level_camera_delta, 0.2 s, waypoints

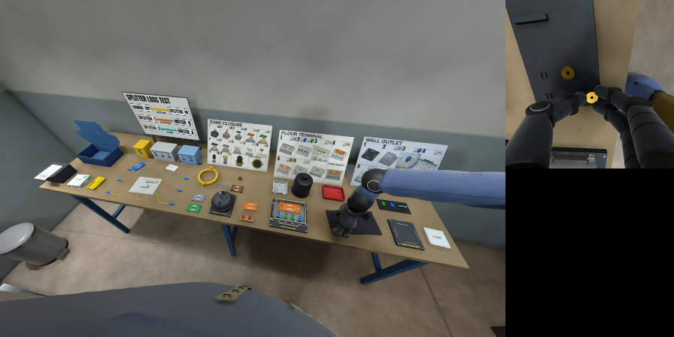R 418 825 352, 0 100 1, -21 1 -98, 10, tips 0 -17 176, 15 17 178, -15 16 178. Base. Camera 853, 0 74 68, 100 1 0

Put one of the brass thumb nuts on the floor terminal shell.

R500483500501501500490t500502499i500497499m500498499
